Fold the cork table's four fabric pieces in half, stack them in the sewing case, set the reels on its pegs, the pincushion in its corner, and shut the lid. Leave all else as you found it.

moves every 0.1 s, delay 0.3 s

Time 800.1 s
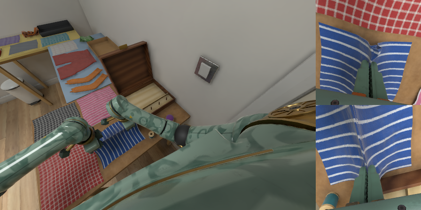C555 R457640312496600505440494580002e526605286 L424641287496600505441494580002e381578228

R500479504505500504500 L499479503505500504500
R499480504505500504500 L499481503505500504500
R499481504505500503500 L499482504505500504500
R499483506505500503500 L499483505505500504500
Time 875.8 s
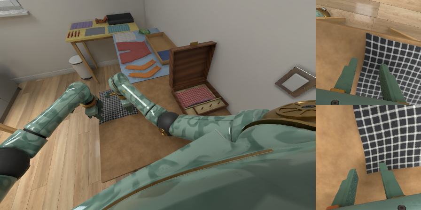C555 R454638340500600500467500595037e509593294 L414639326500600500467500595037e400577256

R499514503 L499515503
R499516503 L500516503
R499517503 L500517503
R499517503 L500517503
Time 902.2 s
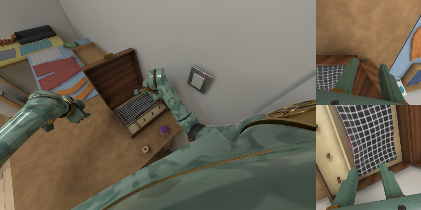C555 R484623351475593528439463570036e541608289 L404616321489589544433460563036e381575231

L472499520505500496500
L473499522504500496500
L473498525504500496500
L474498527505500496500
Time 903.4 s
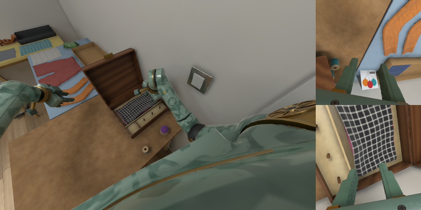C555 R484623351475593528439463570036e541608289 L375615343501582557427462557036e383572240

R490482500502510508500
R489482501502511508504
R489483502501510508500
R489482503501510509503
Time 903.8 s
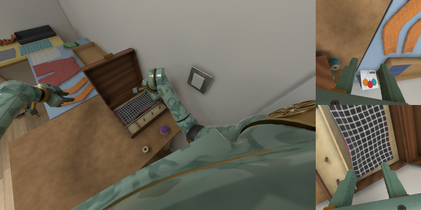C555 R482620351473591531446459573043e539608287 L376615343501582557427461557036e383572240

R489482503501510509500
R489483503501510508503
R488483504501511508500
R488484505500510509500e486496497
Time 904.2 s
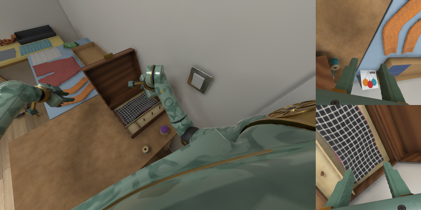C555 R477613352466587537464452580050e532608285 L376615343501582557427461557036e383572240

R489484505500510509500e493496503
R488484505500510509505e495496506
R488484506499510509500e491495504
R488485506499509509500e491495504
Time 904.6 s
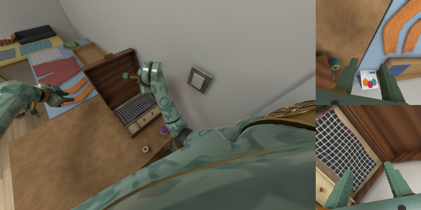C555 R471604354461581544486448584053e525606284 L376615344501582557427461557036e383572240

R488485506499509509500e494495506
R488485506498509509505e495494507
R488485507498509509500e491493505
R488485508498509509500e491494505
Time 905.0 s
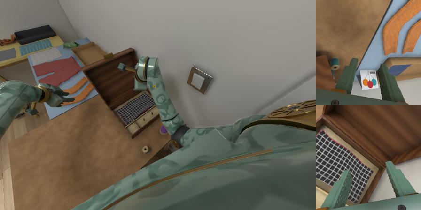C555 R466598357458576549505448586058e522603286 L376615343501582557427461557036e383572240

R487486509498509509500e493494507
R487486510498509510504e495493509
R487487510497509510500e495493509
R486486510497509511500e494493509
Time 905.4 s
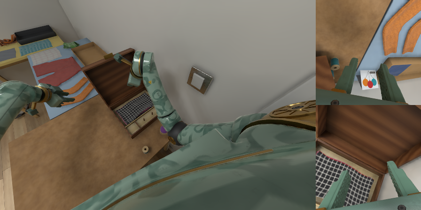C555 R461592360455573552522453585063e519601288 L376616344501582557427461557036e383572240

R485486511497508511500e494492509
R485487512497508511504e493491508
R485487513497508511500e489491504
R484487513497508511500e488490504
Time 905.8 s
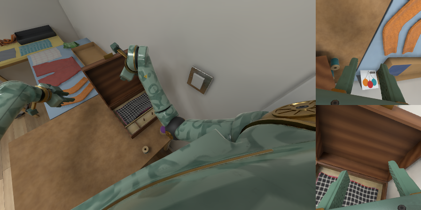C555 R455586364451568555540462583067e516598292 L376616343501582557427461557036e383572240

R483487514497509511500e491490507
R484486514497509512500e494490509
R484487515497508512500e494489509
R484488516497508512504e494488509
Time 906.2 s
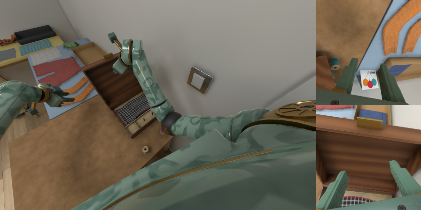C555 R447580371447562558558476578071e511592296 L376615344501582557427461557036e383572240

R483488516496508512500e494487509
R484489515496507511500e494488509
R491493509498504507500e496493505
R498497503e499499501
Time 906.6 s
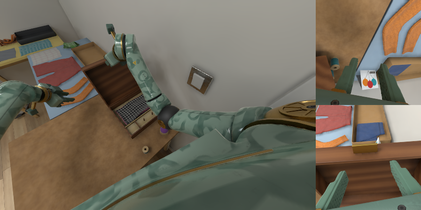C555 R440575378445556562570492571075e508587300 L376616344501582557427461557036e383572240

hold
hold
R499501501
R497503502500500500497
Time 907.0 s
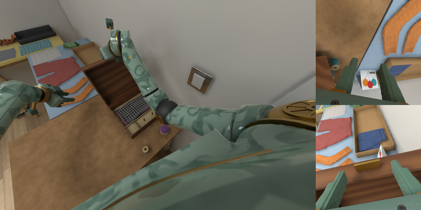C555 R436572381443553563574500567075e507585302 L376615343501582557427461557036e383572240

R495504504
R495504505500500500497
R495504505
R494504505
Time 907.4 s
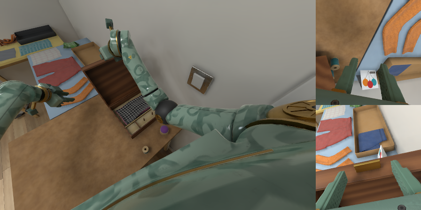C555 R435573382443553563574500567072e506584302 L376615343501582557427461557036e383572240

R494504505
R495504505500500500497
R496504504
R497503503
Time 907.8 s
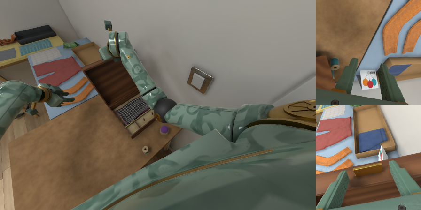C555 R433575384443553563574500567069e505583302 L376615343501582557427461557036e383572240

R498501502
hold
hold
R501499499500500500496
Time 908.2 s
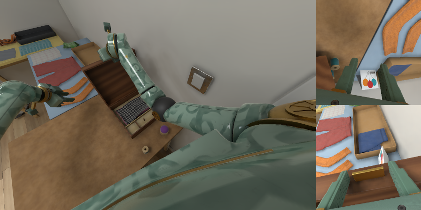C555 R431577387443553563574500567066e504581303 L376615343501582557427461557036e383572240

hold
R500500500500500500496
R500500500
R501499499500500501496
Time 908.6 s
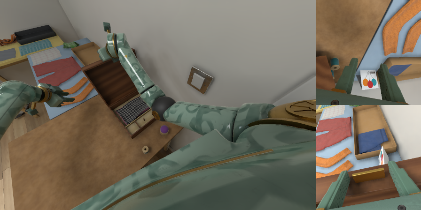C555 R430577387443553563574500567063e504581303 L376615343501582557427461557036e383572240

R501499499
R500499500500500500496
R500499500
R500500499500500500496
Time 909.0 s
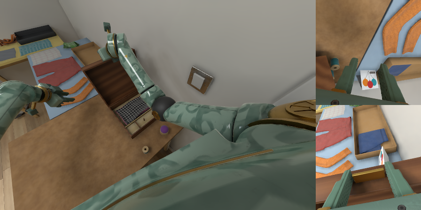C555 R431577387443553563574500567055e504581303 L376615343501582557427461557036e383572240

R501500499
hold
hold
R504499496500500499496
R507497492
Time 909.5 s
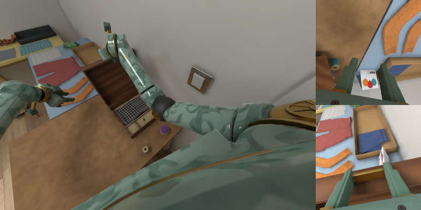C555 R430577387443553563574500567050e504581303 L376615343501582557427461557036e383572240

R510497489499500499500
R511496487498500498500
R513497486498500498500
R514497485498500498500
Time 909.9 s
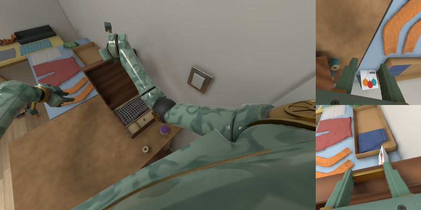C555 R433576384443553563574500567050e505583302 L376615343501582557427461557036e383572240

R515497483498500498500
R517498482498500497500
R518499481498500497500e513510500
R518499481498500497500
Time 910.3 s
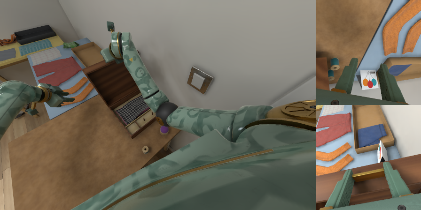C555 R439575377444556561574501567050e508587300 L376615343501582557427461557036e383572240

R518500480498500497500
R519501480498500497500
R519502479498500497500 L500499499
R519503480498500497500
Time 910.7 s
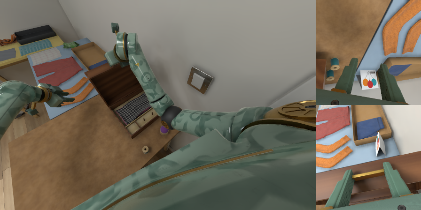C555 R446575370446560559574501567050e512591299 L376616343501582557427461557036e383572240

R518504480
R518505481498500498500
R518506481498500497500
R517506482498500497500
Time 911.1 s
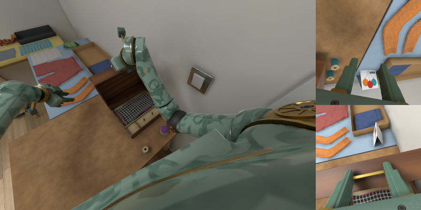C555 R454577361448563557574501567050e518596298 L375615343501582557427461557036e383572240

R515507484498500497500
R514507485e516506500
R513506486499500498500
R511506488499500497500
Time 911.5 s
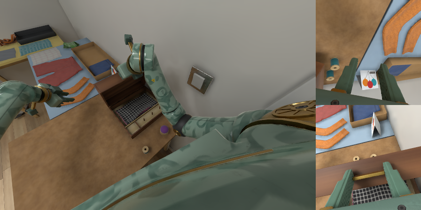C555 R462580352450567555574501567050e526601295 L375615343501582557427461557036e383572240

R510505490
R508505491499500498500
R505502495
hold
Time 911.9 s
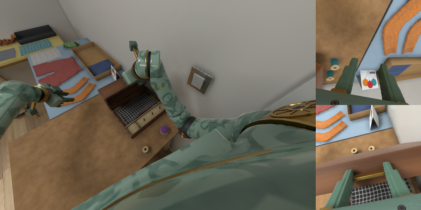C555 R466583348451568554574500567050e530603295 L375616343501582557427461557036e383572240

hold
R504501496500500499504
R507504493500500498500
R509507490
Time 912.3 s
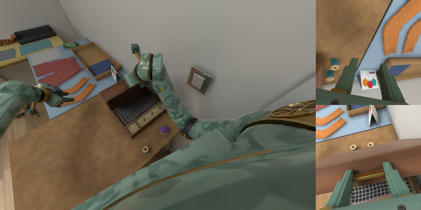C555 R467585346452569553574501567050e532604294 L375615343501582557427461557036e383572240

R511508488499500498500
R512510487499500497500
R512512486499500497500
R513514485499500496500
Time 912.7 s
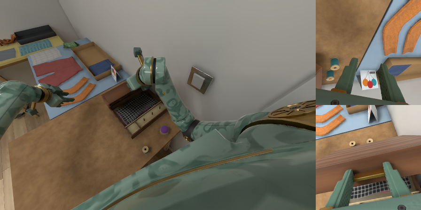C555 R471588342452571552574501567050e536606291 L375616343501582557427461557036e383572240

R513516485498500496500
R513517486498500497500
R513518486499500497500
R513519486498500497500
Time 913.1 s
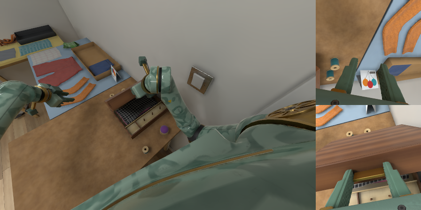C555 R476594336454573550574500567050e542609286 L375615343501582557427461557036e383572240

R512520486498500496500
R512520487498500496500
R511520488
R510519490499500497500
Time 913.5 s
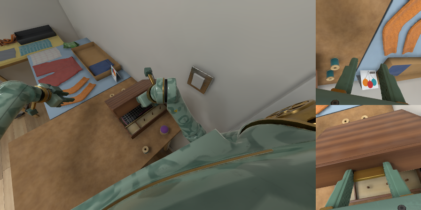C555 R480601331456576548574500567050e547612279 L375616343501582557427461557036e383572240

R509519491498500497500
R508517492
R507515493499500498500
R506513494499500498500
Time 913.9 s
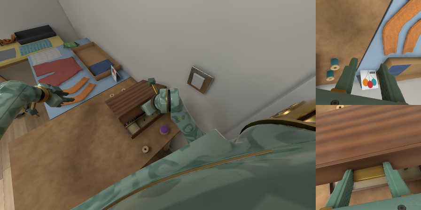C555 R484610327459578546574500567050e552614270 L375615343501582557427461557036e383572240

R505511495499500498500
R503506497499500498500
hold
hold
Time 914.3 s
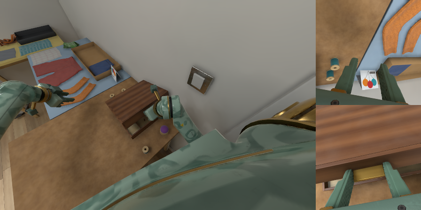C555 R487617324460580545574500567050e556614263 L375615343501582557427461557036e383572240

hold
R500499499 L499499498500499500500 B500500499
R498499499500499499500 L497499496 B500500497
R496499498 L496500493500499500500 B501500494
R495499497500498499500 L494500491500498500500 B501500492
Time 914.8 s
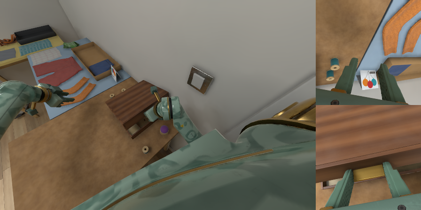C555 R487618324460580544574500567050e556614262 L375615343501582557427461557036e383572240

R494500497500498500500 L491500489500498500500 B502500490
R492500496500497500500 L490500487500498500500 B502500488
R490499495500497500500 L489499485500497500500 B502500486
R489499495500497500500 L488499483500497500500 B502499484
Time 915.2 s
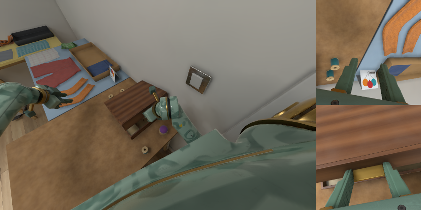C555 R485618324460581544573499568050e555614263 L373615341499582557426461555036e382572238

R488499494500496500500 L487500480500497500500 B502499482
R488499494500496500500 L486500479500496499500 B503500480
R487499493500496500500 L486500478500495499500 B503500479
R486499493500495500500 L485500476500496500500 B503499479
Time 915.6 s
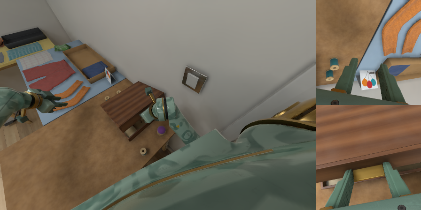C555 R481618322458581542570499571050e553614263 L369615334497582557424461552036e379572231

R486500492500495500500 L486500475500496500500 B503499478
R486499492500495500500 L486499474500496500500 B503500477
R486499492500495500500 L485500474500495500500 B503500476
R486499491500495500500 L485500473500495500500 B503499477
